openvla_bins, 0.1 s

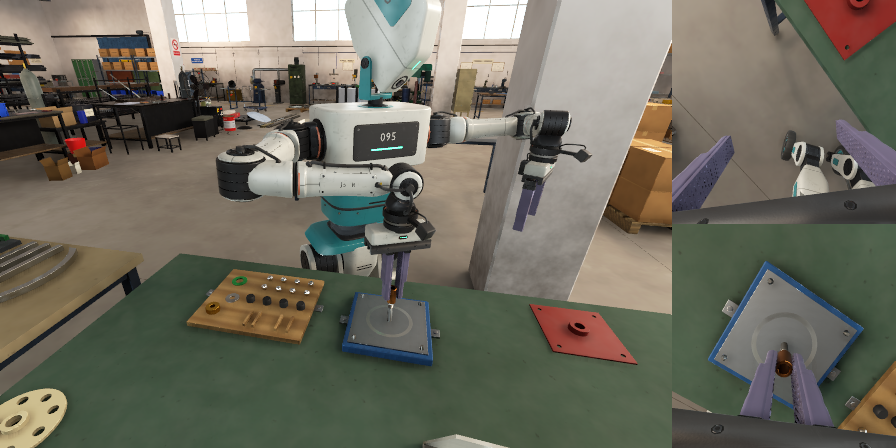R 126 153 716, -1 90 43, -97 9 -21, 18. L 535 -17 904, 0 90 44, -66 33 -68, 128. Base. Camera 539, 1 -90 -43

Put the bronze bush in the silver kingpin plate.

128 130 129 128 128 128 29 128 128 128 128 128 128 255 128 128 128
